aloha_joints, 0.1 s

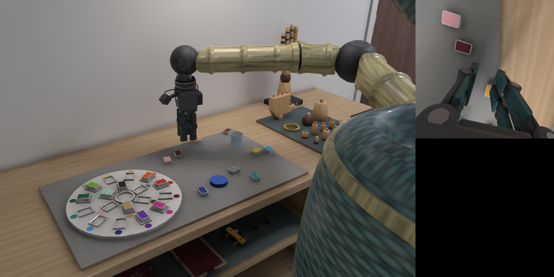R joints 100 27 83 87 100 88 -16, 820 -29 62, 0 0 -100, 97 -25 0, 32. Torso joints 472. Camera -166 452 578, 78 -44 -44, -49 -87 0
[1.750, 0.466, 1.451, 1.513, 1.737, 1.542, -0.287, 0.28, 0.472]

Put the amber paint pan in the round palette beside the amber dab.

[1.746, 0.504, 1.443, 1.508, 1.723, 1.536, -0.407, 0.28, 0.472]
